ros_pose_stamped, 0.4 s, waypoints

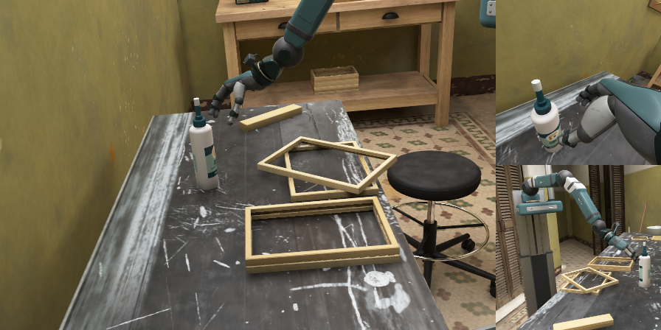R 707 364 176, 13 60 -79, 98 -22 0, 74, tips 16 3 125, 21 91 126, 4 92 125. Camera -343 1260 668, 67 -61 -42, -70 -70 -9
pose: {position: {x: 0.7074, y: 0.3639, z: 0.1757}, orientation: {x: -0.739, y: -0.591, z: -0.251, w: 0.203}}
gripper: {position: 0.0740}
thumb: {thumb_x: 0.0155, thumb_y: 0.0028, thumb_z: 0.1249}
index: {index_x: 0.0215, index_y: 0.0911, index_z: 0.1258}
middle: {middle_x: 0.0040, middle_y: 0.0924, middle_z: 0.1253}

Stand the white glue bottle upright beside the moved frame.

pose: {position: {x: 0.7141, y: 0.4128, z: 0.1367}, orientation: {x: -0.723, y: -0.610, z: -0.248, w: 0.210}}
gripper: {position: 0.0670}
thumb: {thumb_x: 0.0155, thumb_y: 0.0044, thumb_z: 0.1240}
index: {index_x: 0.0210, index_y: 0.0895, index_z: 0.1248}
middle: {middle_x: 0.0040, middle_y: 0.0899, middle_z: 0.1252}
